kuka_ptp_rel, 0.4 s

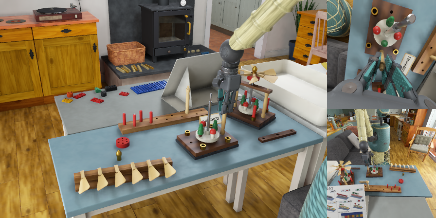R joints 158 15 -19 113 -10 -42 -78, 619 -470 149, 0 -1 -100, 89 -46 0, 14. Torso joints 476. Base. Camera 126 570 705, 55 -71 -45, -79 -62 1

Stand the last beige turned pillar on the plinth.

PTP_REL {A1 0.35, A2 -0.15, A3 0.01, A4 -0.02, A5 0.01, A6 -0.26, A7 0.03}
GRIP(29.9)
